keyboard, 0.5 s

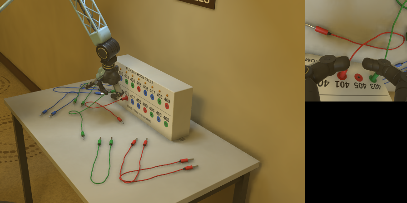R -193 774 1675, -2 96 27, -82 -17 54, 21, tips 0 -23 158, 30 125 157, 0 21 160, -30 123 159. Base. Camera 888, 1 43 90, 100 -3 0

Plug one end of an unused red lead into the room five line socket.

> d3 s11 i2 q20 x1
